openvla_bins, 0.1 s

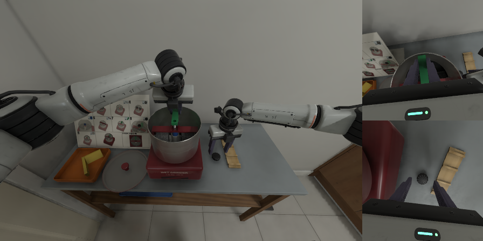R 185 151 604, 0 74 67, 99 -9 10, 70. L -25 -42 531, 0 32 95, 100 2 -1, 23. Base. Camera 579, 0 -75 -66

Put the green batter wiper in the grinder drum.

128 128 128 128 128 128 139 128 129 129 128 128 128 18 128 128 128
